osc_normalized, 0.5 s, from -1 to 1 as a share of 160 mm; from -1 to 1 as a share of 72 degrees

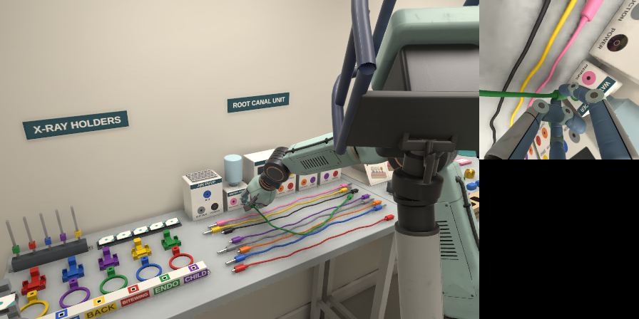R 605 117 40, 62 -1 -78, 78 0 62, 20, tips 0 28 102, 12 1 144, -13 1 145. Base. Camera -197 583 553, 83 -44 -36, -47 -88 -2

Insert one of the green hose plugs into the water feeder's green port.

[0.028, -0.007, 0.010, 0.000, 0.000, 0.000, 0.93, 0.000, 0.000, 0.000, 0.000, 0.000, 0.000, 0.000, 0.000, 0.000, 0.000, 0.000, 0.000]
